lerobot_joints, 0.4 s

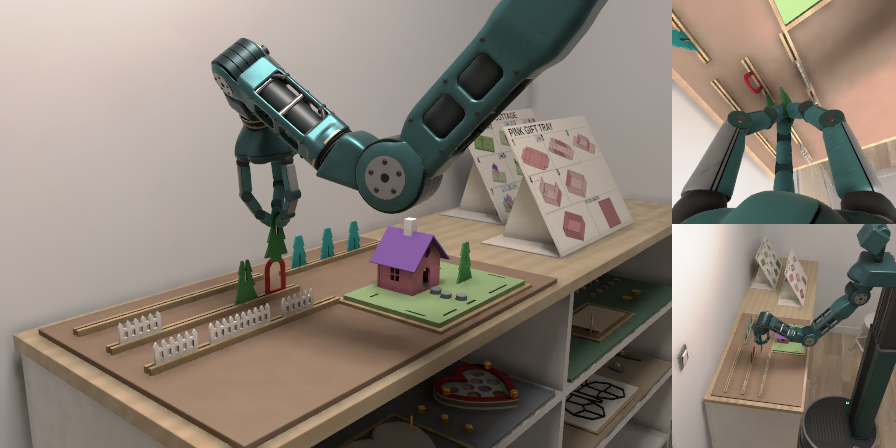R joints -7 34 92 -46 -107 -129, 551 -31 965, -2 -10 -100, -39 92 -8, 0, tips 0 -7 152, 10 6 152, -6 3 152. Torso joints 692. Base. Camera -107 744 1193, 56 -80 -23, -82 -57 -1
{"j1.pos": -7.1, "j2.pos": 34.0, "j3.pos": 92.1, "j4.pos": -46.1, "j5.pos": -107.3, "j6.pos": -128.9, "grip.pos": 0, "thumb_x.pos": 0.0, "thumb_y.pos": -6.7, "thumb_z.pos": 151.9, "index_x.pos": 10.2, "index_y.pos": 5.9, "index_z.pos": 152.1, "middle_x.pos": -5.9, "middle_y.pos": 3.4, "middle_z.pos": 151.8, "t1.pos": 692.4, "forward.pos": 0.0, "left.pos": 0.0, "turn_left.pos": 0.0}

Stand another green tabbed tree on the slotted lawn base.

{"j1.pos": 2.9, "j2.pos": 24.3, "j3.pos": 108.4, "j4.pos": -43.3, "j5.pos": -108.0, "j6.pos": -140.3, "grip.pos": 4, "thumb_x.pos": 0.0, "thumb_y.pos": 8.1, "thumb_z.pos": 143.6, "index_x.pos": -9.8, "index_y.pos": -6.0, "index_z.pos": 139.5, "middle_x.pos": 12.7, "middle_y.pos": -7.3, "middle_z.pos": 138.1, "t1.pos": 692.4, "forward.pos": 0.0, "left.pos": 0.0, "turn_left.pos": 0.0}
